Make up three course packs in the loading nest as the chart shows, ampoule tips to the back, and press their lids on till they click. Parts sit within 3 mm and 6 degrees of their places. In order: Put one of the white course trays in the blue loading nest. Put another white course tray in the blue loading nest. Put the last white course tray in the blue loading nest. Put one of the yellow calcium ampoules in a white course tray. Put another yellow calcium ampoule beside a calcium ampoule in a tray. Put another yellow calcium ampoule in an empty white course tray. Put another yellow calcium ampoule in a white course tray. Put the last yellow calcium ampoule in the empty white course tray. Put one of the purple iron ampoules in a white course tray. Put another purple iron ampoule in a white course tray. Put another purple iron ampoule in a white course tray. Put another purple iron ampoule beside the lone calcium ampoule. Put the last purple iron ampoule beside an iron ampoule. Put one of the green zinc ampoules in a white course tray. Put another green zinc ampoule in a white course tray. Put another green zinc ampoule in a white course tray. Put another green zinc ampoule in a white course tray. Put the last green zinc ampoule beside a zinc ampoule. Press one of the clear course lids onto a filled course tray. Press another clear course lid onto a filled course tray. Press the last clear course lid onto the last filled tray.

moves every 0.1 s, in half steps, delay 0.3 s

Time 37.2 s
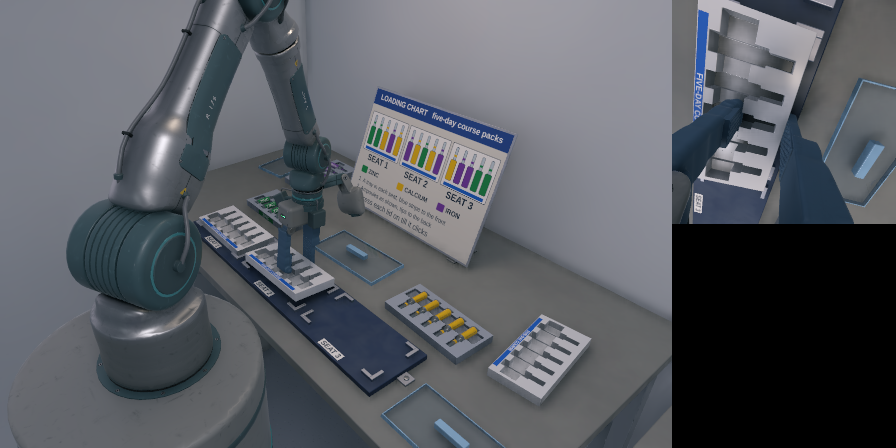C532 R481677491496600493578507562048e464527456

R501502498
R503500500503500500500
R503500500504500495500
R501500498506500492500
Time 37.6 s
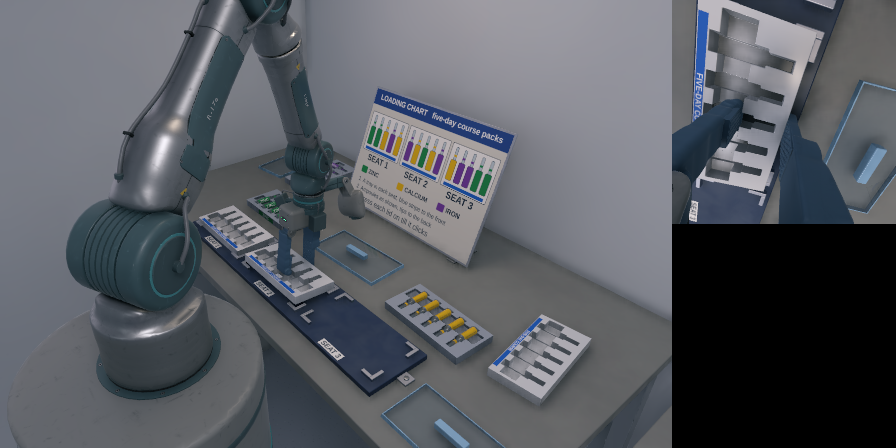C532 R481678492494600496578507562048e466528456

R500500497506500492500
R498500499505500494510
R500500497502500497505
hold
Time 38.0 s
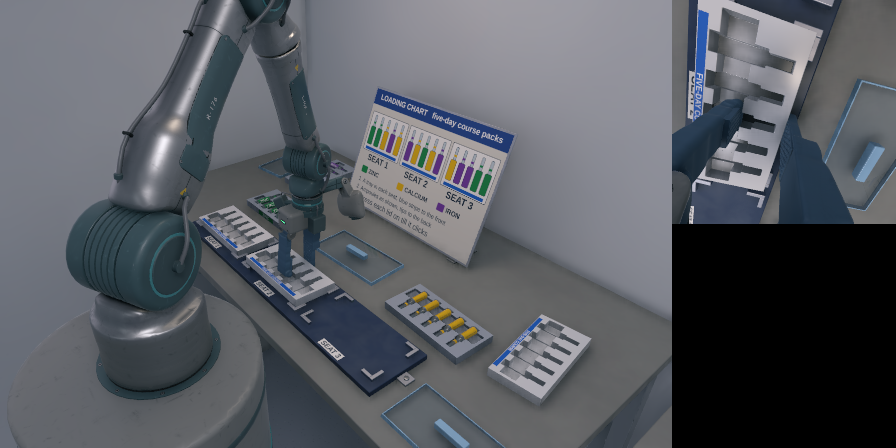C532 R481678492498600499579502562048e465527456

hold
hold
hold
hold
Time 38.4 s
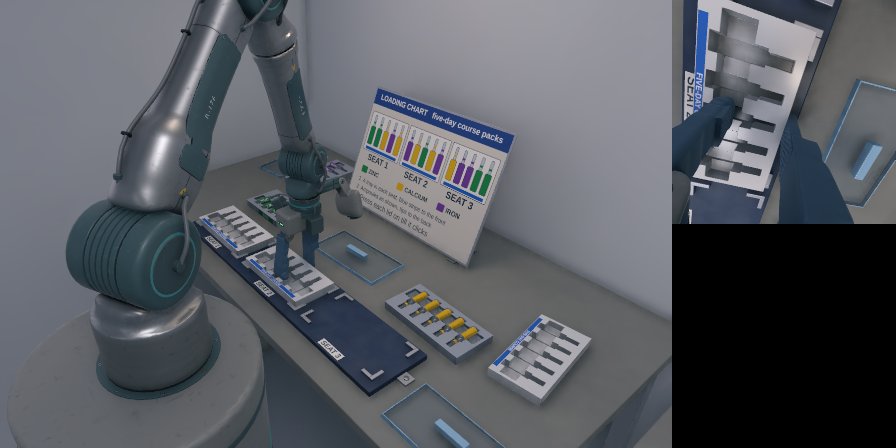C532 R481679492500600500579500562053e464527456

hold
R501492498
R503486500
R503480500
R502476497
R510462490500496500500
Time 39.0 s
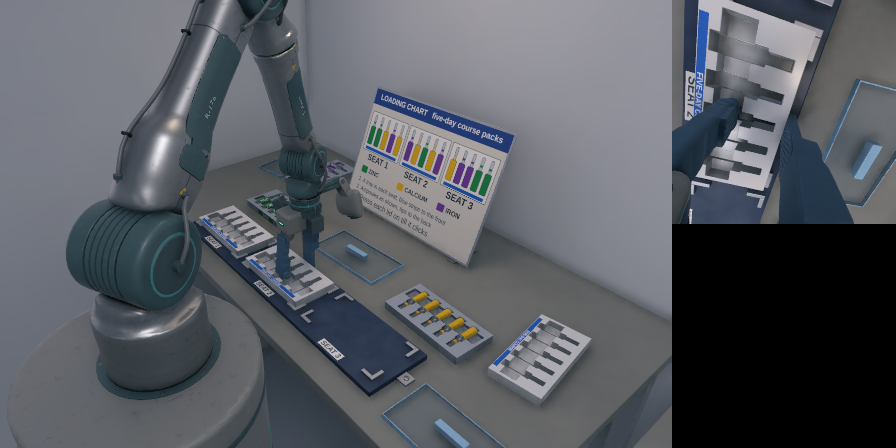C532 R482678492499600500579500562053e464526455

R526450483501488498504
R557456464501474498500
R586472444503462497500
R607488433503454497500
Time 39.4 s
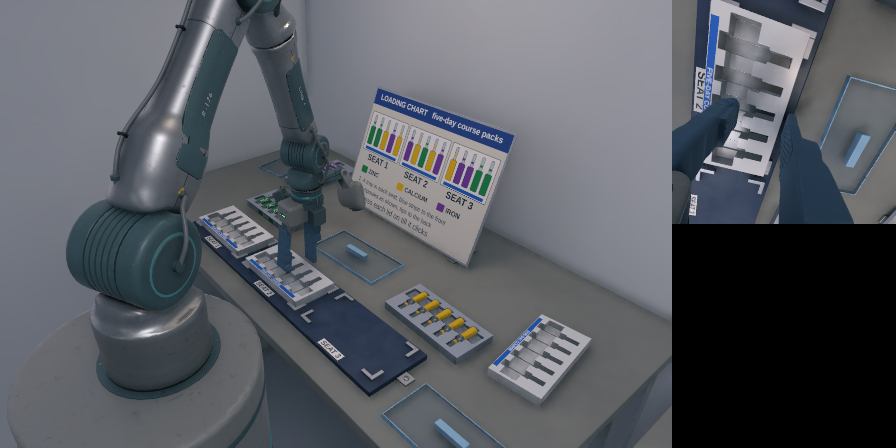C532 R483672491500600500577500563053e463524453

R613496428503450497500
R616498427505448496500
R616498425504448495500
R617498425504448495500
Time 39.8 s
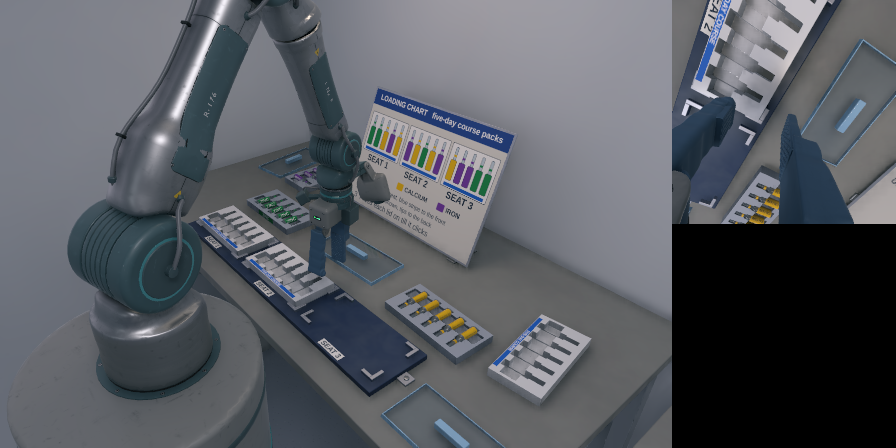C532 R504667479500600503553497585057e473520441

R616498425503448497500
R617498425503448497500
R615496426503448497500
R614498425506448499500
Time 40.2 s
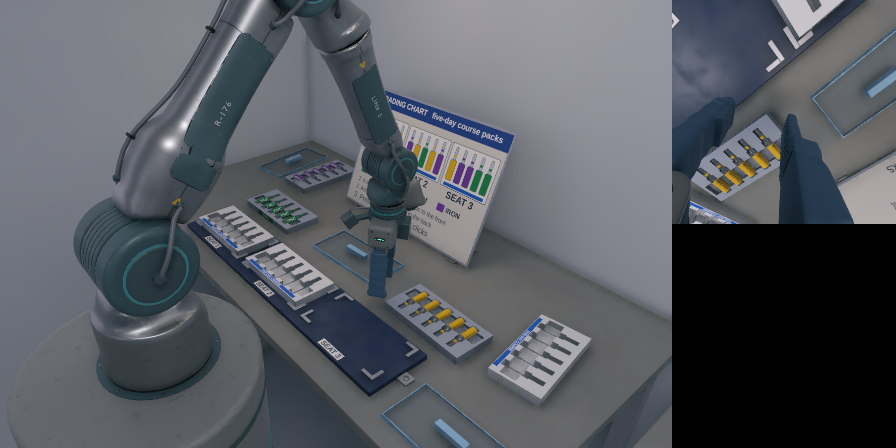C532 R524667466500600507523494597057e483521433

R613496426504448500500
R614498424504448498500
R614496425504448499500
R613498424504448501500
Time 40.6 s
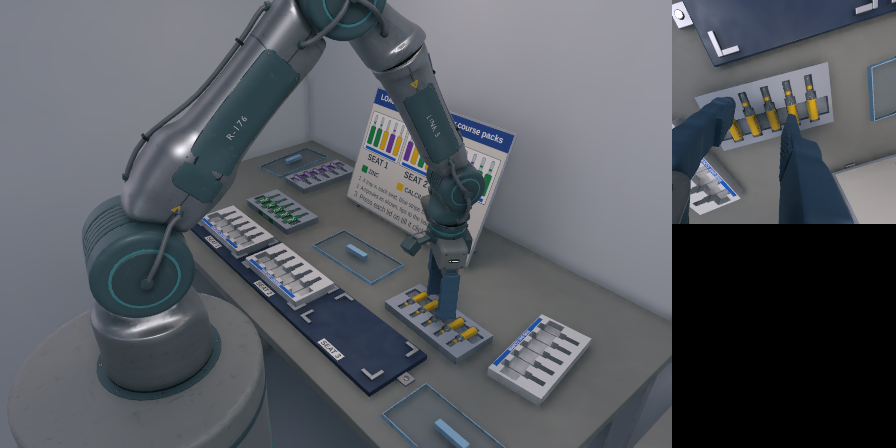C532 R551667449497599510482489598057e499527420

R611498427504448501500
R602504431503452499500
R590506440503458499500
R561508459500472500500
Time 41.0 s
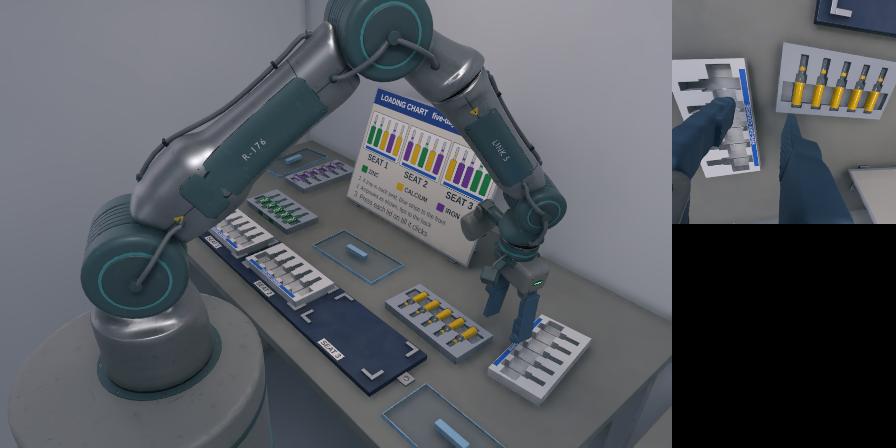C532 R574667434491599512448485584057e512537410

R533508477500484500500
R509504492
hold
hold
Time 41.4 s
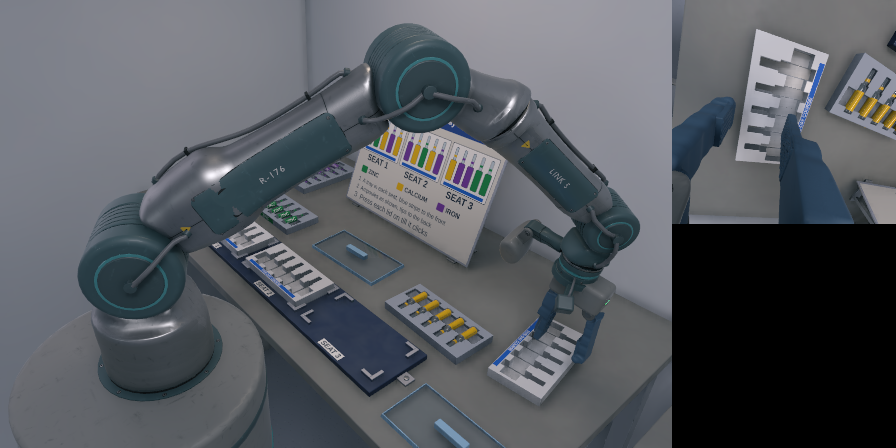C532 R588669425488599511432483571057e519547406

hold
hold
hold
R496496502
R495496503
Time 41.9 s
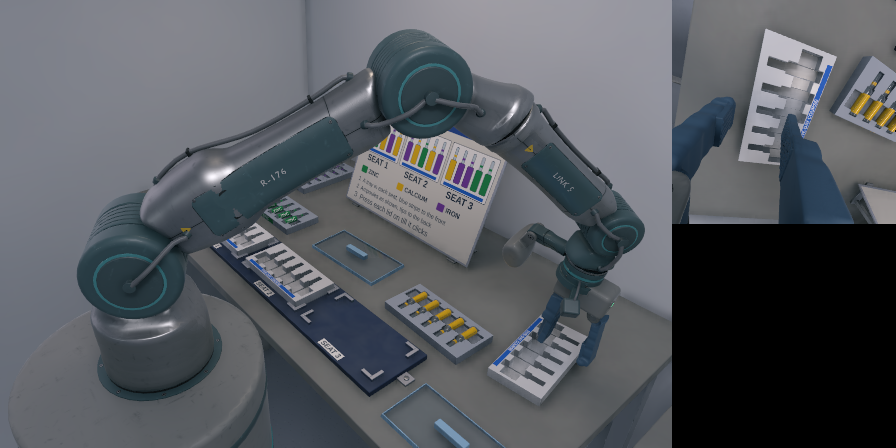C532 R589670424488599511430484570057e520548405

hold
hold
hold
R495508503
R492522506498498499500
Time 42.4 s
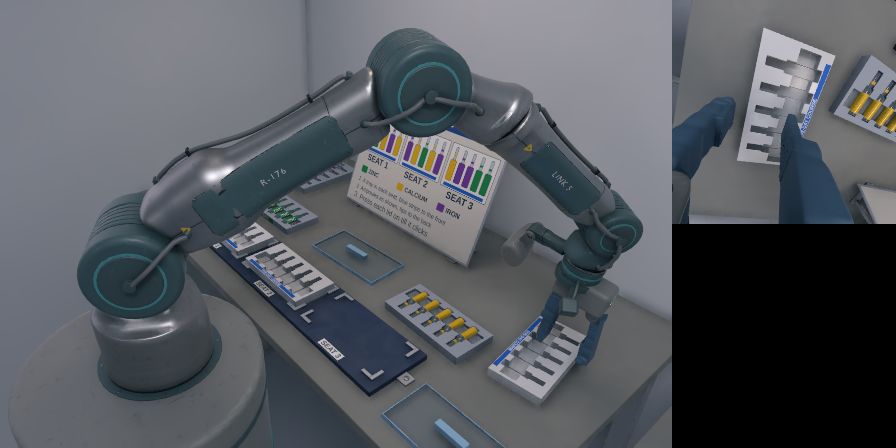C532 R589670424488599511430484570057e520548405

R493532505
R496534502
R497530500
R497524500
R499514499
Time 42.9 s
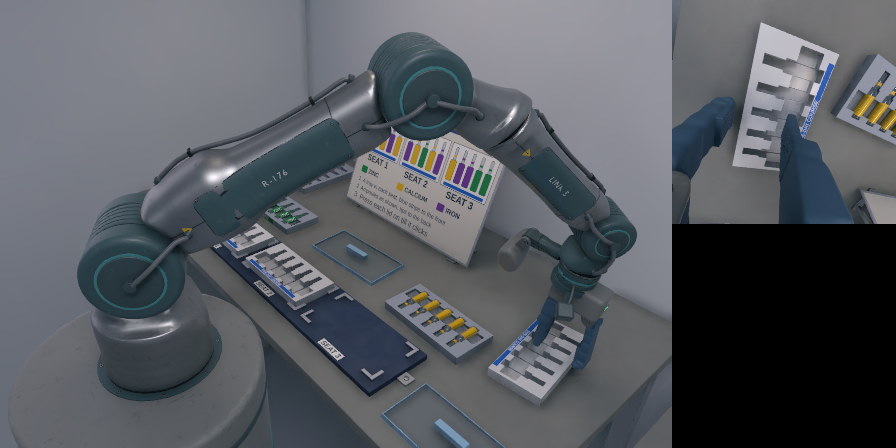C532 R588674425489599510430485570057e521550406

R500508497500500500487
hold
hold
hold
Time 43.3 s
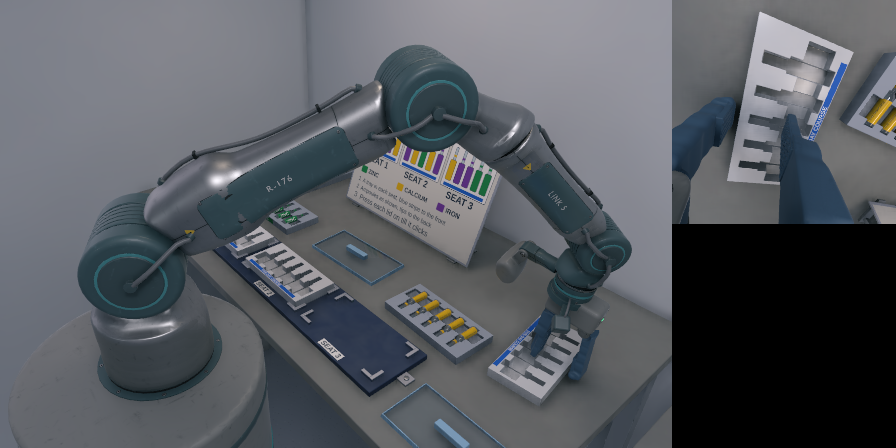C532 R588680425489599510430485570057e523553407

hold
R497490500501500499494
R496478499
R484452499500494500500
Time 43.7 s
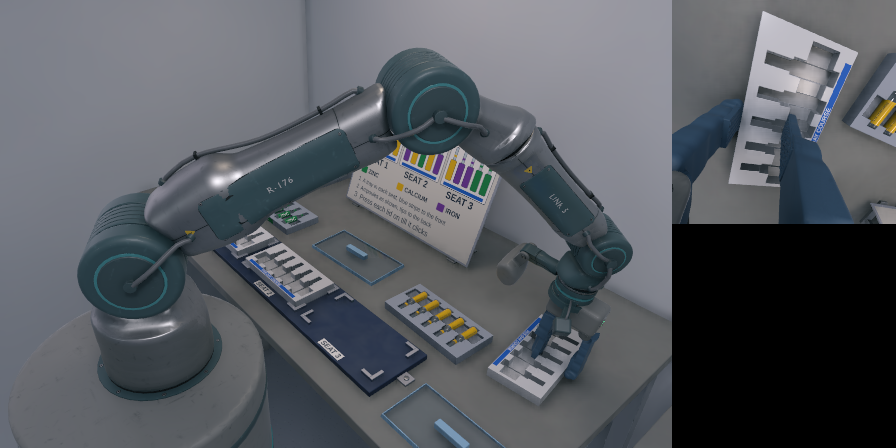C532 R588680425488599510430484570048e523554406

R467432500500484500500
R434428501499466499500
R398440500500448500500
R371462501498436501500
